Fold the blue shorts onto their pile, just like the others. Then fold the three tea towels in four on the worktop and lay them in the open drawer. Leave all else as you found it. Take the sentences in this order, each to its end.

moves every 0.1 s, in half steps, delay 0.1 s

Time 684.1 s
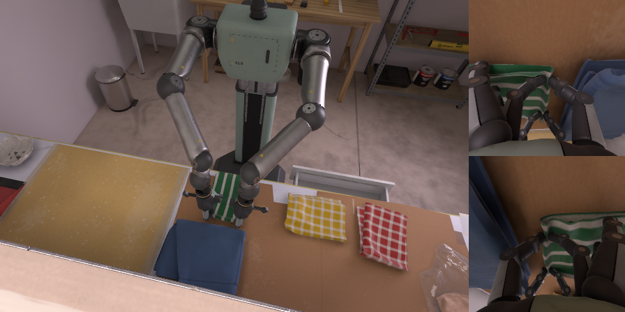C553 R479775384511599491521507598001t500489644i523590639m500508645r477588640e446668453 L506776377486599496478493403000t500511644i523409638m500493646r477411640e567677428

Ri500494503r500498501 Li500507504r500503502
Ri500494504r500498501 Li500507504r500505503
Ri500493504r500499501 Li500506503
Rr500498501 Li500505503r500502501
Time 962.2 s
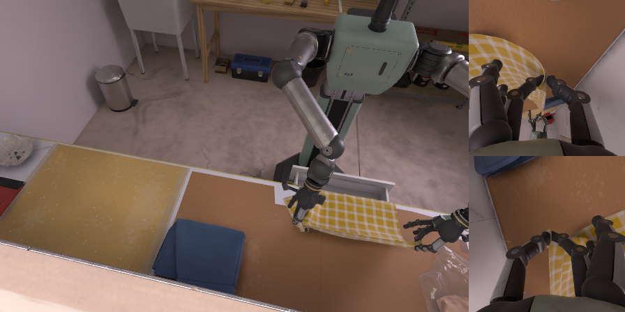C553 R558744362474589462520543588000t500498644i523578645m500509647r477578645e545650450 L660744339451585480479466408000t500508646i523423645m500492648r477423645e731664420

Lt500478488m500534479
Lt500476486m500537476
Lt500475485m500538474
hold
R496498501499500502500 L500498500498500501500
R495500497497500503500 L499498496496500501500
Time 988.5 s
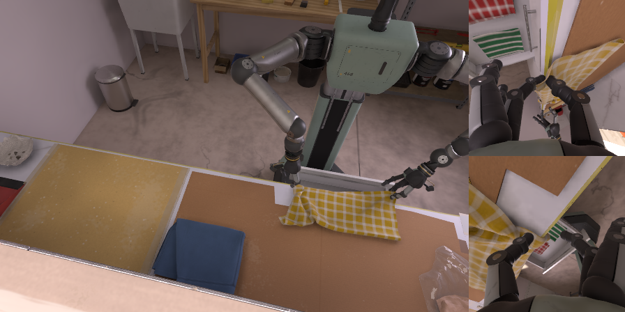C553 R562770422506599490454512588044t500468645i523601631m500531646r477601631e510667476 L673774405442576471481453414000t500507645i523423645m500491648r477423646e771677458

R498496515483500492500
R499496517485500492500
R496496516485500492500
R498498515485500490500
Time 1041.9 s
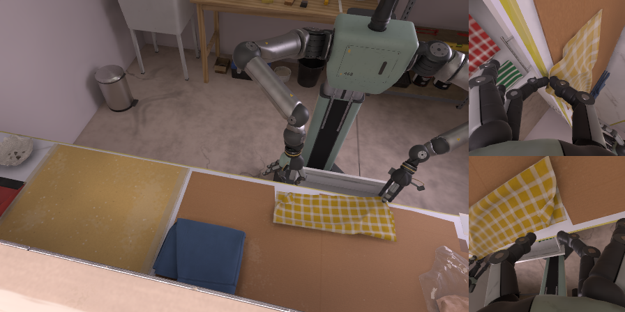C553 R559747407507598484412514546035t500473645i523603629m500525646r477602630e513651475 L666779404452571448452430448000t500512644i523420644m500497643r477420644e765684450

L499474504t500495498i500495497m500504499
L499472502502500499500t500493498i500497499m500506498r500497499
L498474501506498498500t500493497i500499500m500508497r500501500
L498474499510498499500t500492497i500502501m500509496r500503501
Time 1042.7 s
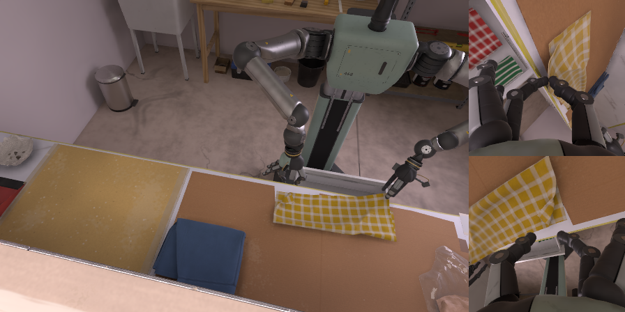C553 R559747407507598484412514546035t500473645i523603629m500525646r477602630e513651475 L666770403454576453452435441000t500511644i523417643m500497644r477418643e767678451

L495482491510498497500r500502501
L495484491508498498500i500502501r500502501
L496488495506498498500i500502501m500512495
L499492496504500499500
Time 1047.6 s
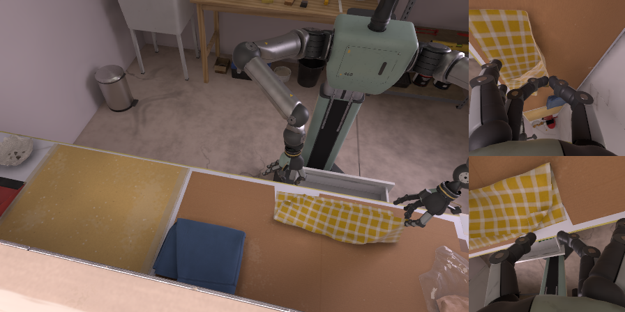C553 R559747407507598484412514546035t500473645i523603629m500525646r477602630e513651476 L651732357458588481479469407000t500510645i523422645m500497644r477422645e735657423

L506516500503498497500
L506518500503500497500
L509524504503500497500
L511528503503500497500
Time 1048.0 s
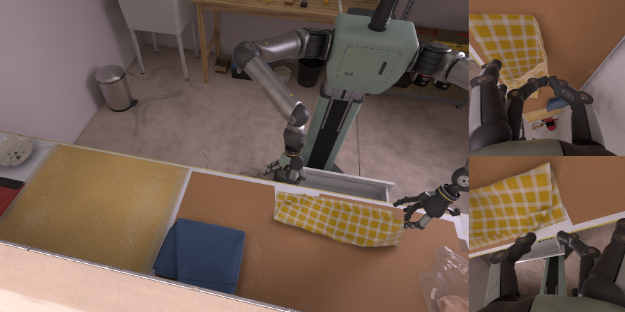C553 R559747407507598484412514546035t500473645i523603629m500525646r477602630e513651475 L653736356459590482479472406000t500510645i523422645m500497644r477422645e734658423

L511530503503500497500
L511530503505498496500
L511530503505498494500
L510530505505500494500
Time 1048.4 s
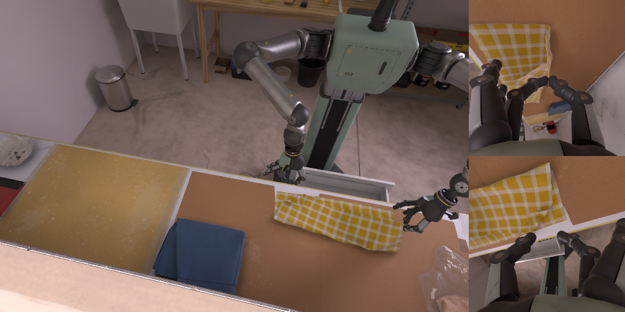C553 R559747407507598484412514546035t500473645i523603629m500525646r477602630e513651476 L655743357462591485479476405000t500510645i523422645m500497644r477422645e732661421

L510530507505500494500
L512530511503498495500
L512530513503498497500
L511528518503500497500
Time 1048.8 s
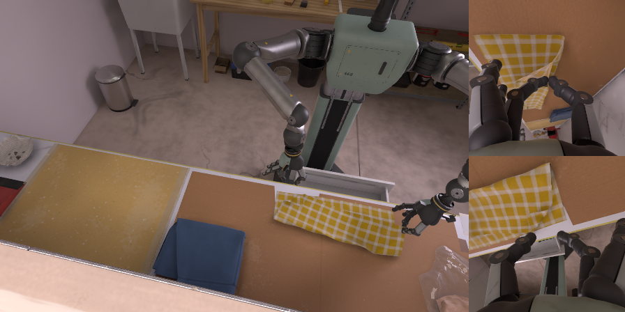C553 R559747407507598484412514546035t500473645i523603629m500525646r477602630e513651476 L657751358466593488479480404000t500510645i523422645m500497644r477422645e732663421

L511528522503500495500
L511528524503500495500
L511528524503498497500
L511526524503498497500
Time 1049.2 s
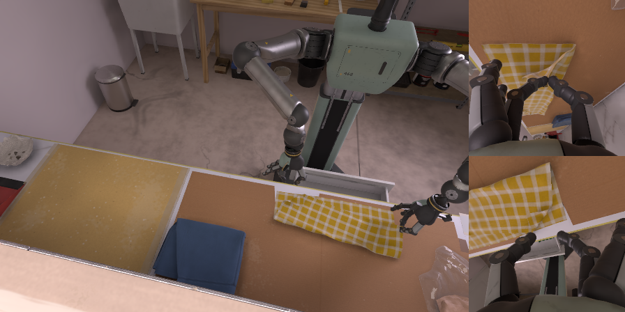C553 R559747407507598484412514546035t500473645i523603629m500525646r477602630e513651476 L660757362468594490478482404000t500510645i523422645m500497644r477422645e732665421

L511524524503500497500
L510522526
L510524528501500498500
L510522528e505502503
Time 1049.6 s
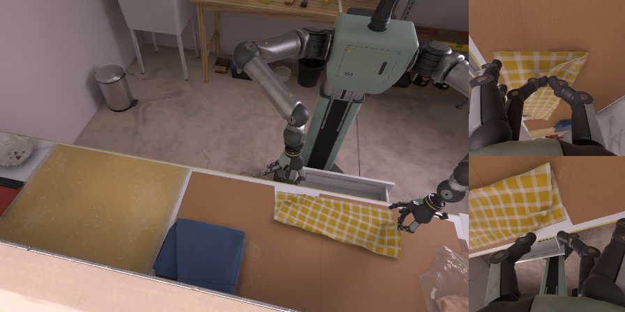C553 R559747407507598484412514546035t500473645i523603629m500525646r477602630e513651476 L662762366470595492478485404000t500510645i523422645m500497644r477422645e734667422

L511520530e510502505
L509518531501500498500
L510518533
L510514533498500501500
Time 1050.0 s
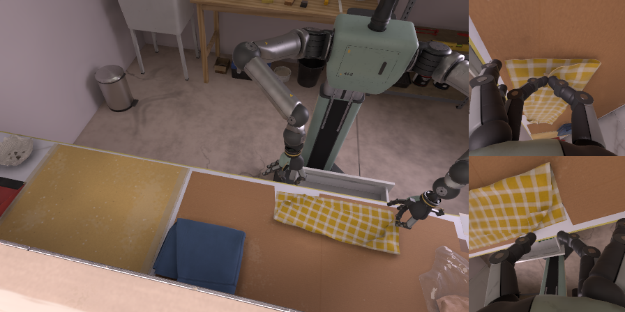C553 R559747407507598484412514546035t500473645i523603629m500525646r477602630e513651476 L664768373472596493478486403000t500510645i523422645m500497644r477422645e738669424

L510512533496500501500
L509510531496500501500
L508508529496500501500
L505504526496500501500
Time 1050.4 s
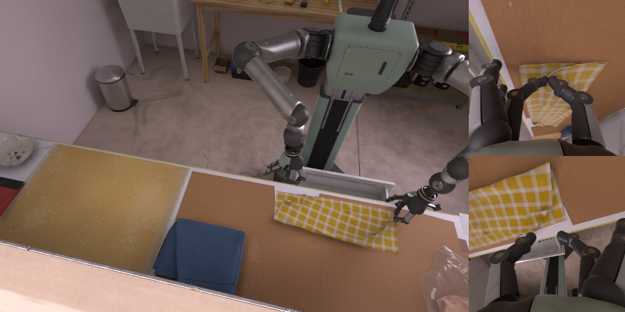C553 R559747407507598484412514546035t500473645i523603629m500525646r477602630e513651476 L666771380471595490478484404000t500510645i523422645m500497644r477422645e743671427

L504502520
L503502516498500501500
L503502512
L502500508
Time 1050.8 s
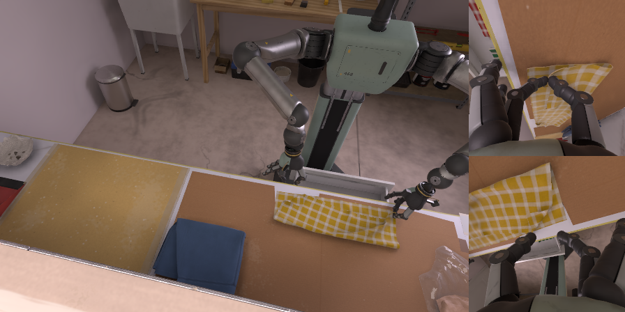C553 R559747407507598484412514546035t500473645i523603629m500525646r477602630e513651475 L667772383471595488478481404000t500510645i523422645m500497644r477422645e746671429

hold
hold
hold
R499498502500502500500 L500494500
R499498504502506499500 L499492498
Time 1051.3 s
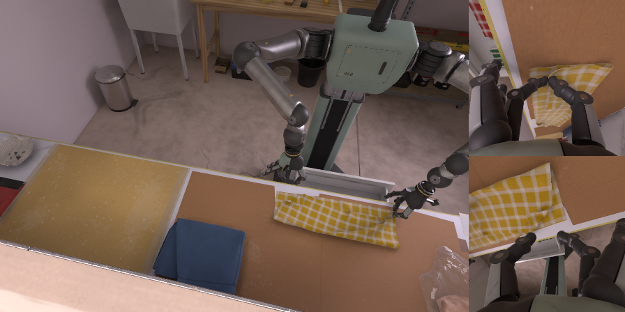C553 R559747407507598484412514546035t500473645i523603629m500525646r477602630e513651475 L667772384471595488478482404000t500510645i523422645m500497644r477422645e746671429

R501498504501508498500 L499490496498500501500
R501498504499510498500 L496488495
R500498506499512498500 L496484493
R500498506501514496500 L496484493501500502500
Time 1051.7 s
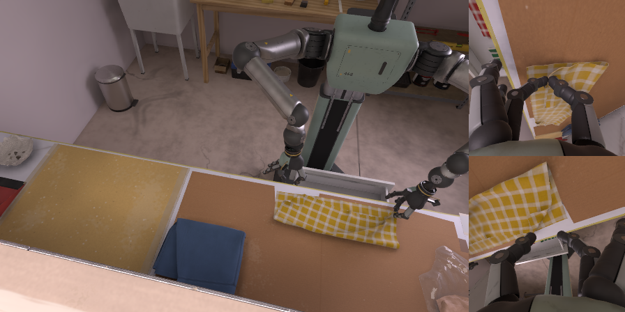C553 R559747407507598484416515552035t500473645i523603629m500525646r477602630e513651476 L667770382471595488478481404000t500510645i523422645m500497644r477422645e746671429

R502498506501516496500 L496482493
R502498506501518496500 L497480490
R500498508501520496500 L497478488
R500498508501522496500 L496478487499500502500
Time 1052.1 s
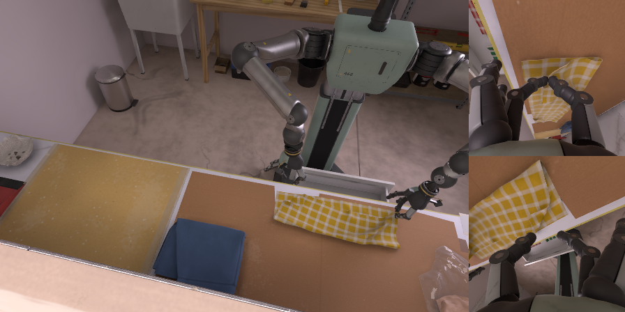C553 R559746408509598484424517562035t500473645i523603629m500525646r477602630e512652477 L666766380470595488479481404000t500510645i523422645m500497644r477422645e745669429

R500496508500524494500e499502502 L494474485
R502496508500526494500e495502506 L494472485499500502500
R502498508502526493500e497504503 L492472488
R500500508502528493500 L492472488501502502500
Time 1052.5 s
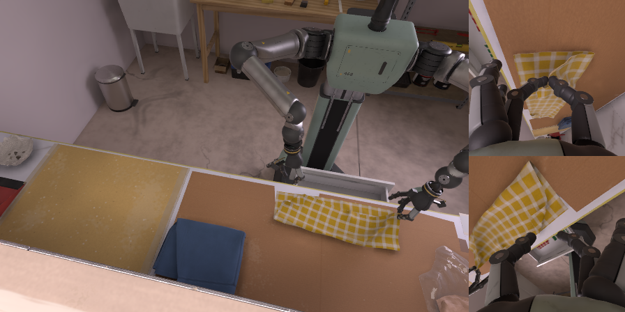C553 R559746410510598483438519576035t500473645i523603629m500525646r477602630e510653479 L665761377468594487479480404000t500510645i523422645m500497644r477422645e745667428

R500498508500528494500 L494472485
R502498508500526494500 L492472488501500502500
R503498510502526493500 L492474488499500502500
R501498510502528493500 L494474487499500502500
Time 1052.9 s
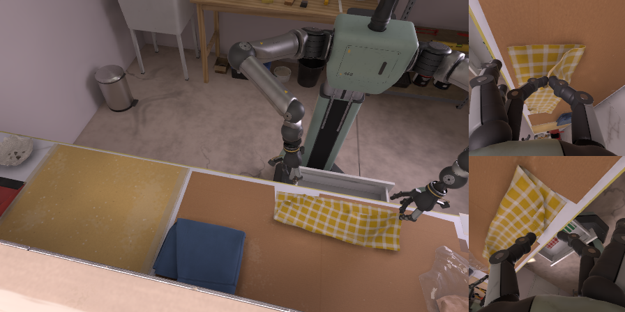C553 R560746411511598482456521587035t500473645i523603629m500525646r477602630e509654480 L663755373467593488478480404000t500510645i523422645m500497644r477422645e743665427

R500498508502528493500 L495474489499500502500
R502498508502526493500 L493472490
R504500507500526494500 L491472490499500502500
R504500507500528494500 L491474490
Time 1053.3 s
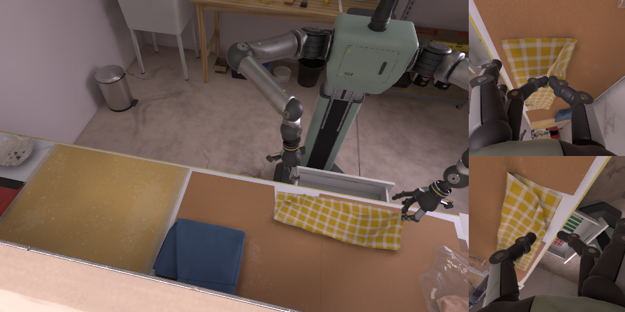C553 R560746412513597481476522595035t500473645i523603629m500525646r477602630e507656482 L661749370465593487479479405000t500510645i523422645m500497644r477422645e742663427

R504500507502528493500 L493474490498500501500e490484495
R504500507502526491500 L491474490
R504500507502526491500 L491474490499502502500
R504500507502528493500 L491474490
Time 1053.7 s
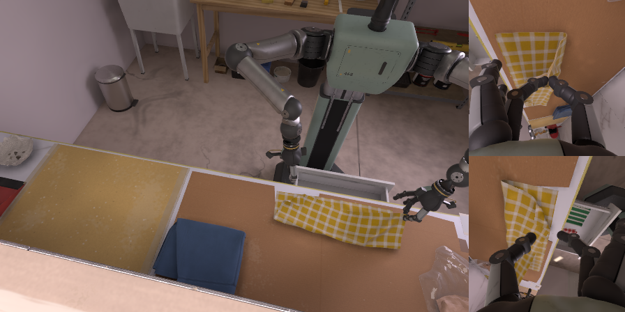C553 R561747413514597479498521598035t500473645i523603629m500525646r477602630e506657484 L659744368464592486479478405000t500510645i523422645m500497644r477422645e741660426

R504500507502528493500e500502500 L491474492498500501500
R506500507500526494500e499500502 L491476492496500501500
R506500507500526494500 L491476492
R506500507502528493500 L492476494499500502500
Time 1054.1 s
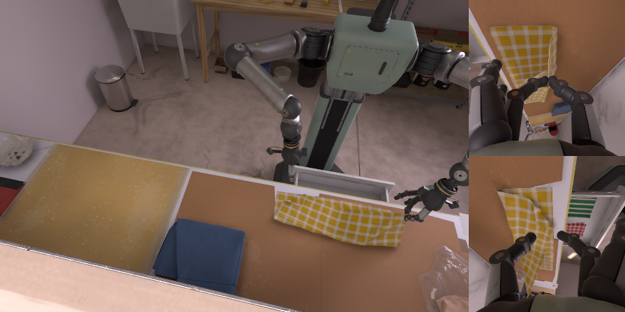C553 R562747414515596477519520596035t500473645i523603629m500525646r477602630e505658485 L658739365463592485478476405000t500510645i523422645m500497645r477422645e740658426

R506500505502528491500 L490476495499500502500
R506500507502526491500 L492478494
R504500507502526491500 L493480496498500501500
R504500505502526491500 L495480497
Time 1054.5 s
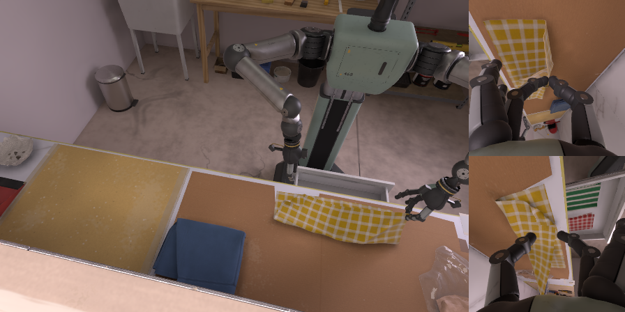C553 R563747415516596476540516590035t500473645i523603629m500525646r477602630e504660486 L655734363462591484479475406000t500510645i523422645m500497645r477422645e738657425

R504500505502526491500 L495480497499500502500
R504500507504526491500 L493480496
R506500507503526489500 L493482496499500502500
R506500505501526489500 L493482496
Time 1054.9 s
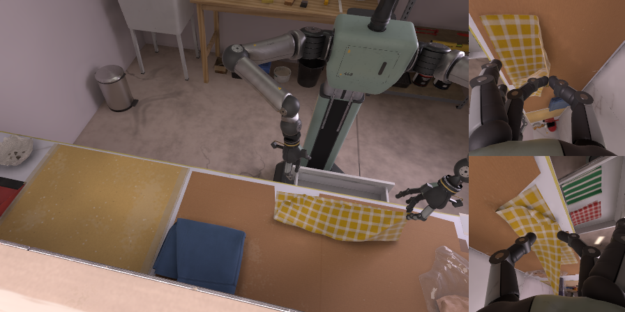C553 R564748416518595474561510579035t500473645i523603629m500525646r477602630e503662489 L654730362460590483479473406000t500510645i523422645m500497645r477422645e737655425

R504502505502526491500 L493482498498500501500
R504502505503526489500 L493482498496500501500
R504500505503526489500e497502505 L495484497
R506500505503526489500 L495484497499502502500
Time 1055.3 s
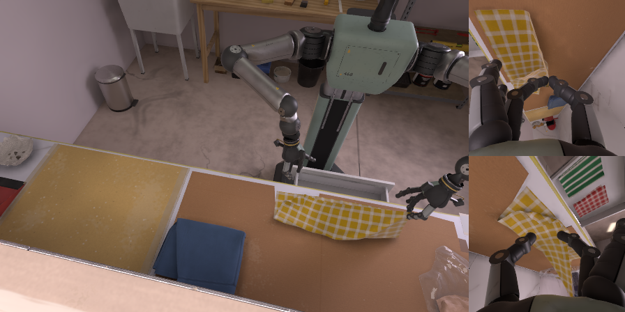C553 R565748416520594472574504567035t500473645i523603629m500525646r477602630e502663490 L652727361460590482479472406000t500510645i523422645m500497645r477422645e737654425

R506502505502526491500 L496484499
R504502505502526491500 L496484499
R504500505502522491500 L496484499498500501500
R504502505502522491500 L496486499
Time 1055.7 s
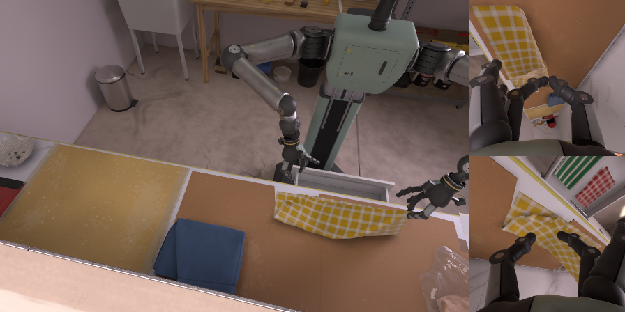C553 R566749417522593469587496550035t500473645i523603629m500525646r477602630e501665492 L651723360459589482479471407000t500510645i523422645m500497645r477422645e736653424

R506502505502520491500 L496488501499500502500
R504500505502518493500 L496490501
R503500503502516493500 L498492501498500501500
R503500503500514494500 L498492501
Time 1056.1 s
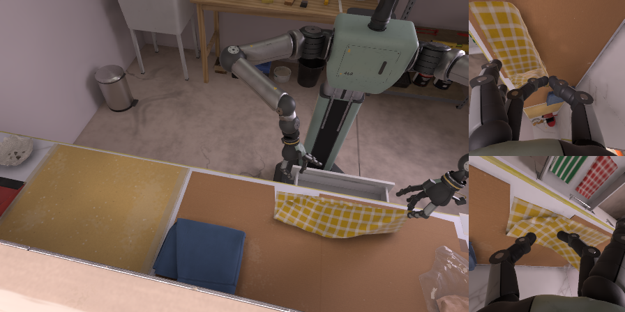C553 R566749417522592468592491538035t500473645i523603629m500525646r477602630e500666493 L650722360458589481479470407000t500510645i523422645m500497645r477422645e736652424

R503500503501510496500 L499492502
R503500503501508496500 L499494502
R502500501501508498500 L499494502
R501500502501506498500
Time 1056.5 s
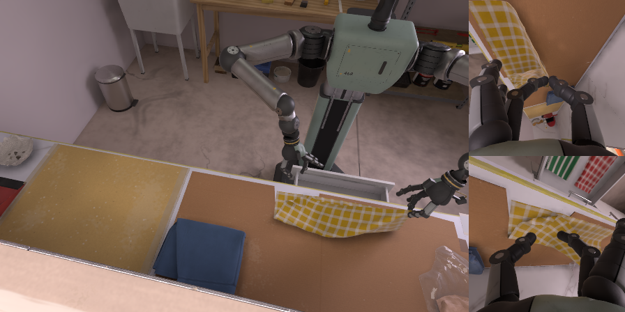C553 R567750418523591467594487530035t500473645i523603629m500525646r477602630e500667494 L650721360458589481479470407000t500510645i523422645m500497645r477422645e736652424

R501498502499504498500 L501496502499500502500
hold
L501498504500500500500
hold
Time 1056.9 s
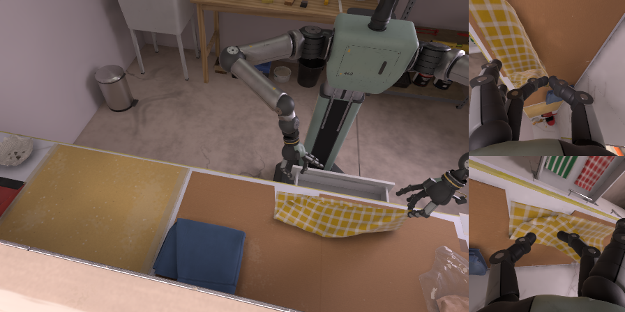C553 R567750418523591466595486528035t500473645i523603629m500525646r477602630e500667494 L649720360457588480479469407000t500510645i523422645m500497645r477422645e736652425

R501500502
hold
L502500501
L501504496
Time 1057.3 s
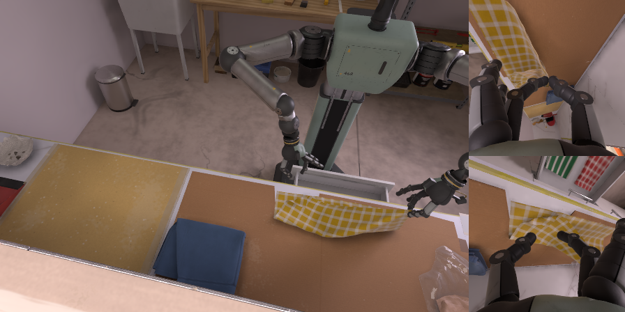C553 R567750417523591466595486528035t500473645i523603629m500525646r477602630e500667494 L649720359457588480479469407000t500510645i523422645m500497645r477422645e736652425

L499512490498500501500
L499520484498500499500
L499526475496498499500
L497532470496498499500
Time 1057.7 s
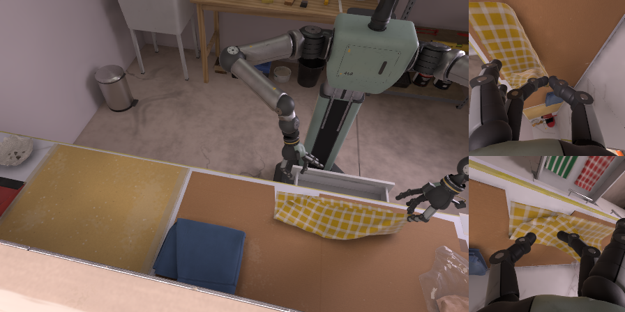C553 R567750418523591466595486528035t500473645i523603629m500525646r477602630e500667494 L649724356458588479479468407000t500510645i523422645m500497645r477422645e734653424

L499536467496500499500
L496536466494500500500
L498540465494498500500
L499538467494498500500
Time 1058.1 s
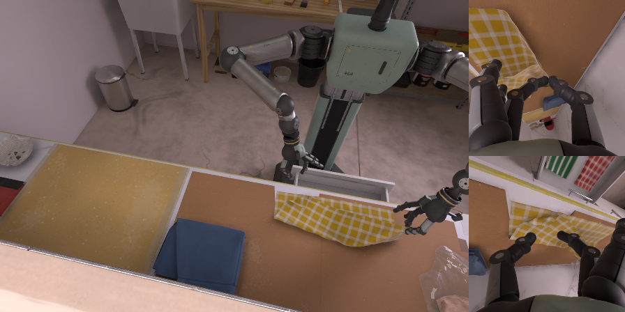C553 R567750417523591466595486528035t500473645i523603629m500525646r477602630e500667494 L648733347458588476480465409000t500510645i523422645m500497645r477422645e729658420

L499538467496500499500
L499540467494500500500
L499538467491498498500
L501542468491498498500
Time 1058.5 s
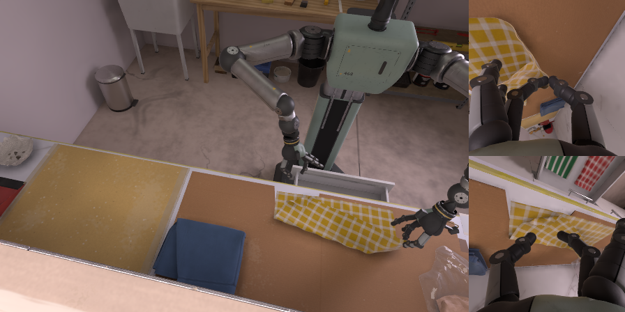C553 R567750418523591466595486528035t500473645i523603629m500525646r477602630e500667494 L648741340459587472480462410000t500510645i523422645m500497645r477422645e725662418

L499540469492498500500e472518489
L499542469492498500500e470522490
L497538470492500500500t500489495m500514493
L500538473494500500500
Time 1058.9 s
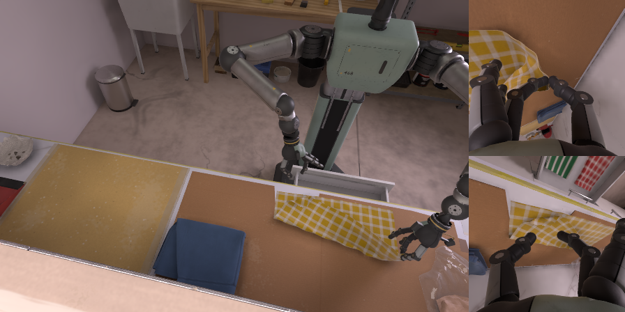C553 R567750418523591466595486528035t500473645i523603629m500525646r477602630e500667494 L647752332459585467480456412000t500510645i523422645m500497645r477422645e719668416

L500530477494498500500t500490495m500512494
L502522485496498499500
L502514491496500499500
L501506496
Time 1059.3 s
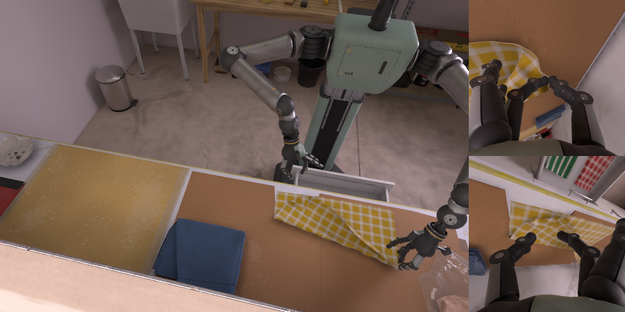C553 R567750417523591466595486528035t500473645i523603629m500525646r477602630e500667494 L647758327460584464480453414000t500510644i523422645m500497645r477422645e715672415

hold
hold
hold
hold
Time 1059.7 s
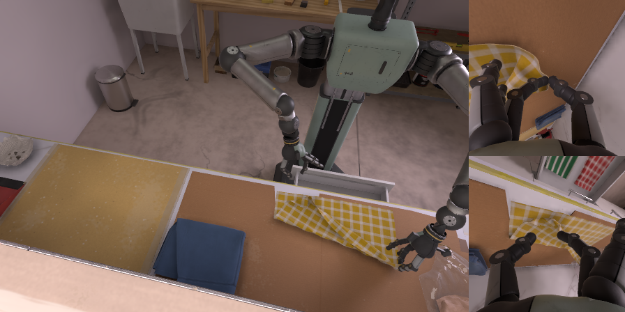C553 R567750418523591466595486528035t500473645i523603629m500525646r477602630e500667494 L647758327460584463480453414000t500510644i523422645m500497645r477422645e715672415

hold
L503496503
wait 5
Lt500492496i500498499m500509495r500498499
Lt500503499i500488494m500495500r500489494
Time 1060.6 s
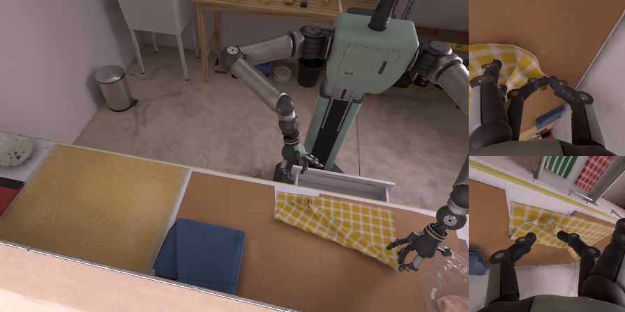C553 R567750418523591466595486528035t500473645i523603629m500525646r477602630e500667494 L647758327460584463480453414000t500510644i523422645m500497645r477422645e715672415

Lt500516501i500480488m500480502r500479487
Lt500520501m500475502r500482489
Lt500518501i500489492m500479502r500488492
Lt500510500i500492493m500489501r500493494
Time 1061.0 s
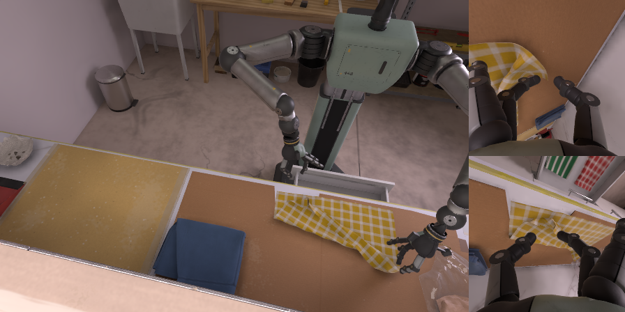C553 R567750418523591466595486528035t500473645i523603629m500525646r477602630e500667494 L647758327460584463480453414034t500526645i523403634m500475647r477401633e715672415

Lm500496500
hold
hold
hold
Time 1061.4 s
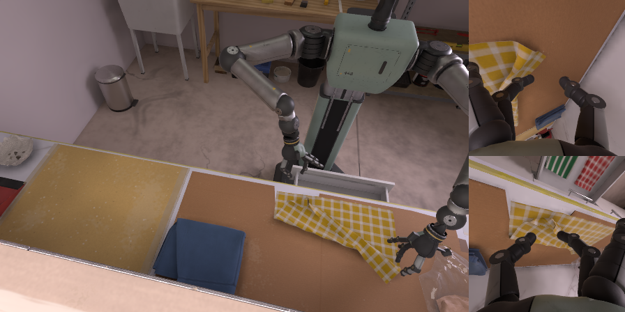C553 R567750418523591466595486528035t500473645i523603629m500525646r477602630e500667494 L647758327460584463480453414042t500530645i523398629m500471647r477398629e715672415

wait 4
R500500500502500501500t500497500m500504500 L502492508502496499500
R498502499 L504484513504494499500
R494502495503500503500t500497500 L508478519504492499500
R492504494506502505500 L507474525506490500500
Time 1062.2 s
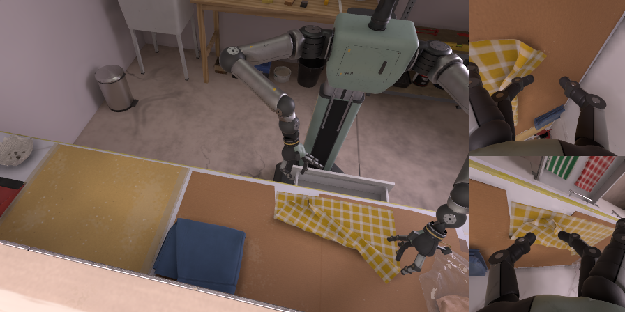C553 R566750417523592467595486528039t500471645i523603629m500527646r477602630e500667493 L648756328461585464482454413042t500531645i523398629m500471647r477398629e716671415

R491506490506502505500 L508468529508488500500
R489508491507500504500 L510464533508486500500
R489508491508500506500 L509472537510482499500
R489508491508502506500 L509480539512480499500
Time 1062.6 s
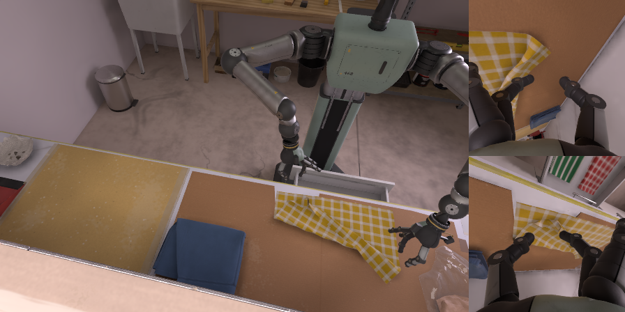C553 R564752415520594472596488527041t500470645i523603629m500529646r477602630e502666490 L649750334465587464490459409042t500531645i523398629m500471647r477398629e721667417

R491508492507502504500 L507488540514480498500
R494506495506500505500 L507496540513478496500
R494506495506500505500 L507498540514478498500
R494504495506502505500 L508498535512480499500
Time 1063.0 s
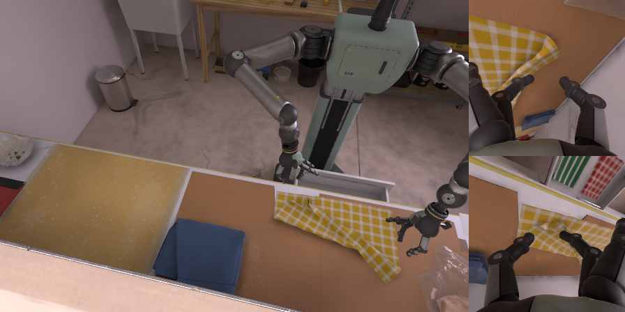C553 R562754413516596477596490525041t500470645i523603629m500529646r477602630e505666484 L651748343473591468507469405042t500531645i523398629m500471647r477398629e724664418

R497504497 L508500535512480499500
R497504497503500503500 L506500536514478498500
R495506497506500505500e516492477 L506500536514478498500
R497504497506500505500 L506502534512480497500e489494497
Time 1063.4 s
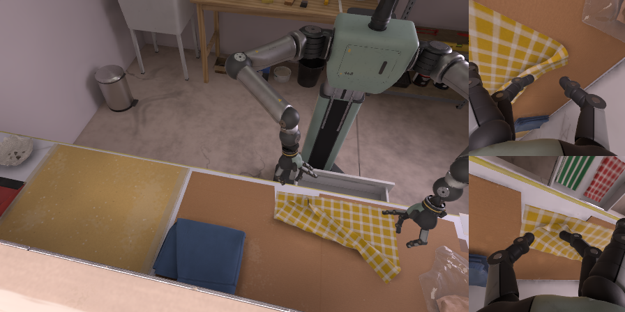C553 R561756412513597481597492524041t500470645i523603629m500529646r477602630e507665480 L653748351478594474522478405042t500531645i523398629m500471647r477398629e724664418

R497502497505500503500 L509502531512480497500
R498504499505500503500 L508500533514478498500
R496506499506502505500 L506502536514478498500
R498506499506502505500 L506502536512480499500
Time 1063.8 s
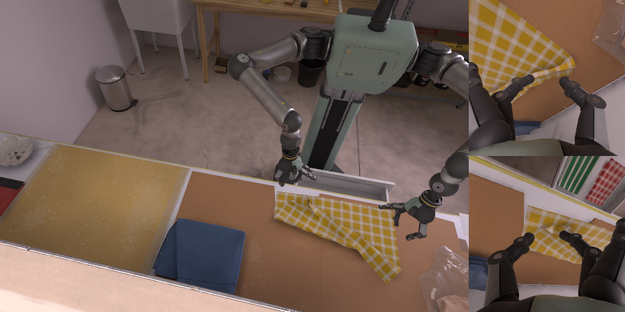C553 R560757411511598484597493524041t500470645i523603629m500529646r477602630e509664478 L655749357483596479535486408042t500531645i523398629m500471647r477398629e723663418

R499506496505500503500 L508504535512480499500
R497506497505500503500 L511504536514478498500
R495508497506500505500 L507504540513478496500e493492498
R497510497506500505500 L507506540512478497500e491484498
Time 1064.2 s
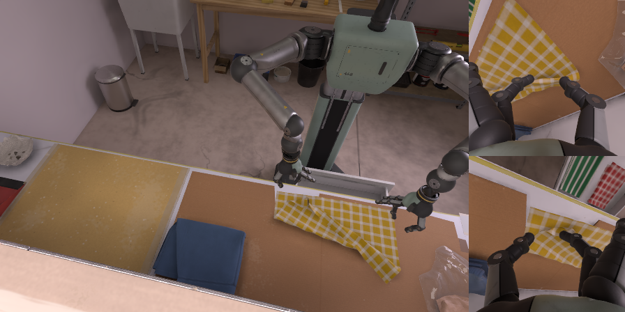C553 R559759410508599489597495523041t500470645i523603629m500529646r477602630e512665474 L657750365488598487552495414042t500531645i523398629m500471647r477398629e723663418

R496510495506502505500 L507514540509478495500e491484498
R494512495506502505500 L508522541508478493500e489492497
R494514495506500505500 L509530543510478493500e488506495
R496516495506500505500 L509536545509478495500e491514496
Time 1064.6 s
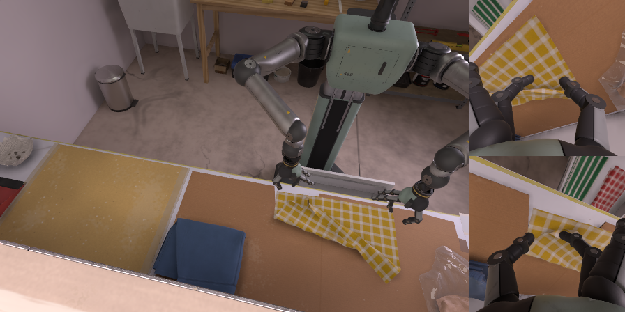C553 R557762409504600493598497522041t500470645i523603629m500529646r477602630e515665470 L658754374494599492565498424042t500531645i523398629m500471647r477398629e722661417

R496514495506500505500 L508536541507482496500
R497512497505500503500 L506532536507484496500e488510495
R498508499505502503500 L505528532507486496500e484502494
R498510499 L503524526505488496500e486504496
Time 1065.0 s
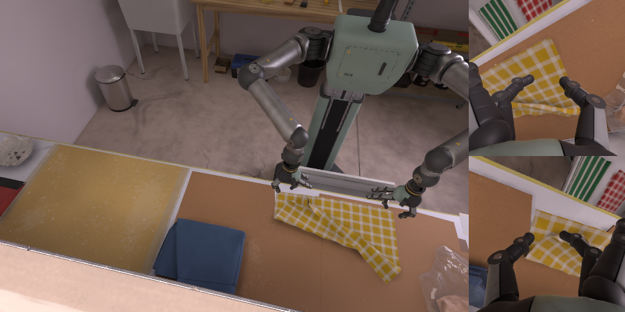C553 R557765407502600497598499522041t500470645i523603629m500529646r477602630e518666467 L660761381498600497574500433042t500531645i523398629m500471647r477398629e722663417

R498510501503500503500 L504518522503490497500
R498504501 L503510516502494499500
L503506510502498499500
R501498502
